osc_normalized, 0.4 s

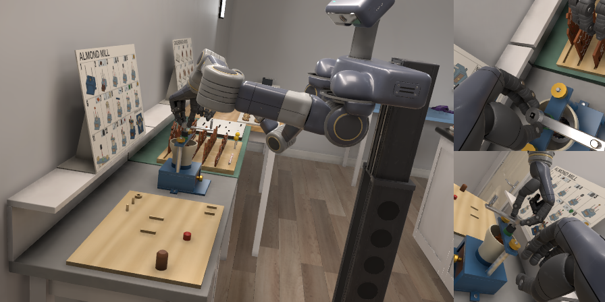R 471 -283 216, 22 48 -85, 31 79 53, 20, tips 15 30 124, 21 64 125, 4 64 125, -12 65 122, -28 67 109. L 516 -118 221, -5 -4 -100, -80 60 2, 15, tips 15 -31 124, 24 -61 125, 6 -61 125, -10 -43 56, -22 -42 51. Base. Camera 272 1210 549, 7 -95 -29, -99 -11 13

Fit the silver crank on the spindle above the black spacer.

[0.000, 0.000, 0.000, 0.000, 0.000, 0.000, 0.59, 0.000, 0.000, 0.000, 0.000, 0.000, 0.000, 0.000, 0.000, 0.000, 0.000, 0.000, 0.000, 0.000, 0.000, 0.000, -0.002, -0.002, -0.067, 0.000, 0.000, 0.000, 0.98, 0.000, 0.000, 0.000, 0.000, 0.000, 0.000, 0.000, 0.000, 0.000, 0.000, 0.000, 0.000, 0.000, 0.000, 0.000, 0.000, 0.000, 0.000]
